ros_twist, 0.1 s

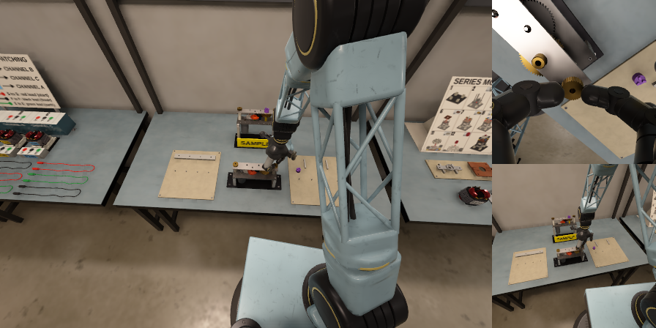R 553 173 1019, 1 0 -100, 80 -59 1, 16, tips 0 -22 159, 30 95 177, 0 18 161, -30 95 176. Base. Camera 10 216 1790, 56 10 -82, 17 -99 0

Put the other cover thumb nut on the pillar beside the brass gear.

twist: {linear: {x: -0.010, y: -0.006, z: 0.041}, angular: {x: -0.18, y: -0.11, z: -0.33}}
gripper: {position: 0.018}
thumb: {thumb_x: 0.000, thumb_y: 0.000, thumb_z: 0.000}
index: {index_x: 0.000, index_y: 0.000, index_z: 0.000}
middle: {middle_x: 0.000, middle_y: 0.000, middle_z: 0.000}
ring: {ring_x: 0.000, ring_y: 0.000, ring_z: 0.000}
cmd_vel: {linear: {x: 0.000, y: 0.000}, angular: {z: 0.00}}
